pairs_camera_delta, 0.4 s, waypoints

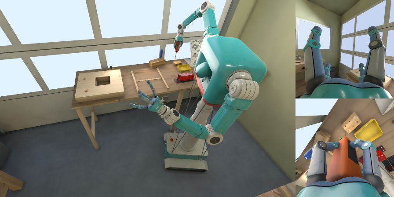R 327 -571 1554, -7 70 72, 28 70 -66, 35, tips 0 -24 122, 25 0 121, 0 25 121, -23 0 122. L -40 -25 721, -80 -58 -18, 60 -80 -9, 126, tips 0 73 123, 73 0 123, 0 -73 123, -73 0 123. Base. Camera 910, 3 -71 -70

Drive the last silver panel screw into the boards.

R: position x=+54 y=-12 z=+36 rotation rx=-0.2 ry=+5.7 rz=+5.2 grip=-15 thumb thumb_x=+0 thumb_y=+31 thumb_z=-20 index index_x=-42 index_y=+0 index_z=-33 middle middle_x=+1 middle_y=-42 middle_z=-32 ring ring_x=+40 ring_y=+0 ring_z=-30 | L: position x=+0 y=+0 z=+0 | base forward=+0 left=+0 turn_left=+0.0
